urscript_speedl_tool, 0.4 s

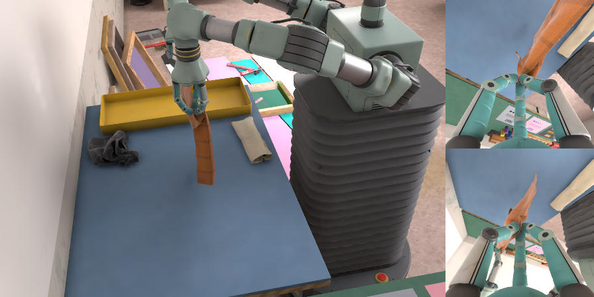R -143 647 1183, 7 91 -41, 99 0 16, 0, tips 0 -9 148, 6 5 149, -4 4 147. L -110 647 989, 0 100 1, 25 0 97, 3, tips 0 8 147, 8 -6 148, -10 -5 147. Base. Camera 961, -3 62 78, 100 5 0

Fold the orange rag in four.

speedl(in_tool([-0.047, 0.000, -0.024, 0.00, 0.00, 0.00]), a=5) # right
rq_move(225) # right
set_thumb([0.000, 0.000, 0.000]) # right
set_index([0.000, 0.000, 0.000]) # right
set_middle([0.000, 0.000, 0.000]) # right
speedl(in_tool([-0.007, -0.014, 0.007, 0.00, 0.00, 0.00]), a=5) # left
rq_move(239) # left
set_thumb([0.000, 0.000, 0.000]) # left
set_index([0.000, 0.000, 0.000]) # left
set_middle([0.000, 0.000, 0.000]) # left
set_base([0.000, 0.000, 0.000])
